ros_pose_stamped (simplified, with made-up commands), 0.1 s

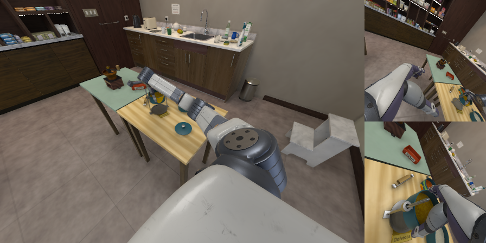R 678 -503 130, -6 -16 -98, 74 -66 6, 96, tips 17 -12 123, 21 111 121, 4 109 125, -13 106 121, -28 103 103. L 607 93 427, 10 -86 -50, -99 -14 4, 96, tips 15 12 123, 21 -106 124, 4 -106 125, -13 -107 122, -28 -104 102. Base. Head -52 45. Camera 100 -63 594, 44 -55 -71, -78 -62 0
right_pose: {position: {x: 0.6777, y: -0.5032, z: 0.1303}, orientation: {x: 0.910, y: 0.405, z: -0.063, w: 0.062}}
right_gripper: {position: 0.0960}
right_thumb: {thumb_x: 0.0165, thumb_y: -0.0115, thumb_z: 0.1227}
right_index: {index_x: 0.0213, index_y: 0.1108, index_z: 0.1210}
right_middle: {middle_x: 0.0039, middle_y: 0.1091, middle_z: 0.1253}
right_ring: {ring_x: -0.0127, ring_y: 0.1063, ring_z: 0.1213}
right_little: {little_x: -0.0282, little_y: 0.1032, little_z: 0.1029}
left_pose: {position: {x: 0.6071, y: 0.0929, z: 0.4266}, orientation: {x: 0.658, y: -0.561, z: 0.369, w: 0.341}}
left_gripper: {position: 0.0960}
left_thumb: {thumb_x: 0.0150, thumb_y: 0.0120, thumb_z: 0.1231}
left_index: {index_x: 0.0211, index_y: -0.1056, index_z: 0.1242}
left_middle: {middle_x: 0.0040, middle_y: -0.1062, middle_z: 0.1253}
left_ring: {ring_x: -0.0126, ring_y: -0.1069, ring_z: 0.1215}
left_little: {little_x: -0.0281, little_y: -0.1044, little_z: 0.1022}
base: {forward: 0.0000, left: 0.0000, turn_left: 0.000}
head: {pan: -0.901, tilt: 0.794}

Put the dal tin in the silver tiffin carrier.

right_pose: {position: {x: 0.6775, y: -0.5026, z: 0.0890}, orientation: {x: 0.910, y: 0.405, z: -0.062, w: 0.062}}
right_gripper: {position: 0.0913}
right_thumb: {thumb_x: 0.0129, thumb_y: 0.0011, thumb_z: 0.1245}
right_index: {index_x: 0.0206, index_y: 0.0991, index_z: 0.1246}
right_middle: {middle_x: 0.0049, middle_y: 0.0930, middle_z: 0.1272}
right_ring: {ring_x: -0.0109, ring_y: 0.0979, ring_z: 0.1231}
right_little: {little_x: -0.0281, little_y: 0.1033, little_z: 0.1032}
left_pose: {position: {x: 0.6070, y: 0.0930, z: 0.4265}, orientation: {x: 0.658, y: -0.561, z: 0.369, w: 0.341}}
